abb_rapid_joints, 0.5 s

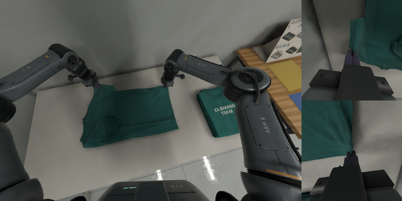R joints 87 16 -109 66 -67 5 41, 591 -122 65, 5 5 -100, 98 18 5, 3. L joints 93 44 -108 73 -72 7 30, 579 359 118, 4 -3 -100, -100 0 -4, 4. Torso joints 428. Base. Camera 216 -1 735, 36 -1 -93, -3 -100 0
T_ROB_R: MoveAbsJ [87.0,16.3,-109.4,65.7,-66.5,5.1,40.7], vmax, fine, tool0;
T_ROB_R: g_MoveTo 2.9;
T_ROB_L: MoveAbsJ [92.7,44.1,-108.1,73.2,-71.9,6.7,29.9], vmax, fine, tool0;
T_ROB_L: g_MoveTo 4.5;
Set_torso [428.0];
Set_base [0.0,0.0,0.0];

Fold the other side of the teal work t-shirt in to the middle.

T_ROB_R: MoveAbsJ [88.5,23.3,-107.3,80.3,-67.1,-0.6,47.0], vmax, fine, tool0;
T_ROB_R: g_MoveTo 0.0;
T_ROB_L: MoveAbsJ [100.8,56.9,-111.0,100.9,-73.3,2.1,48.7], vmax, fine, tool0;
T_ROB_L: g_MoveTo 5.9;
Set_torso [424.6];
